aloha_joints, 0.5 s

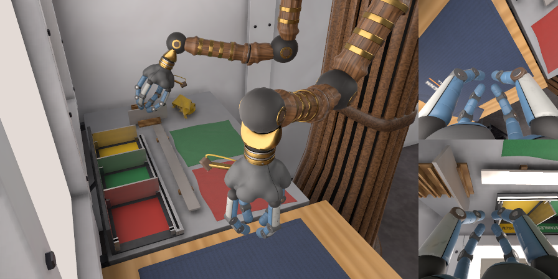R joints 33 -4 -6 104 11 -69 -66, 613 -456 128, 54 -7 -84, 69 62 38, 28, tips 0 -24 178, 24 0 179, 0 24 178, -24 0 179. L joints -19 22 41 95 -15 -111 65, 644 364 209, 0 0 -100, 0 -100 0, 28, tips 0 24 179, 23 0 179, 0 -23 178, -23 0 178. Torso joints 606. Base. Camera 992 818 794, -39 -74 -54, -88 48 -2
[-0.329, 0.387, 0.712, 1.656, -0.268, -1.941, 1.126, 0.14, 0.000, 0.024, 0.179, 0.023, 0.000, 0.179, 0.000, -0.023, 0.178, -0.023, 0.000, 0.178, 0.582, -0.066, -0.101, 1.817, 0.193, -1.212, -1.146, 0.14, 0.000, -0.024, 0.178, 0.024, 0.000, 0.179, 0.000, 0.024, 0.178, -0.024, 0.000, 0.179, 0.606, 0.000, 0.000, 0.000]

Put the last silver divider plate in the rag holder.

[-0.328, 0.387, 0.712, 1.655, -0.269, -1.940, 1.126, 0.14, 0.000, 0.025, 0.178, 0.023, 0.000, 0.179, 0.000, -0.023, 0.179, -0.023, 0.000, 0.179, 0.660, -0.090, 0.018, 1.750, 0.364, -1.097, -1.395, 0.14, 0.000, -0.024, 0.178, 0.023, 0.000, 0.179, 0.000, 0.024, 0.178, -0.025, 0.000, 0.179, 0.606, 0.000, 0.000, 0.000]
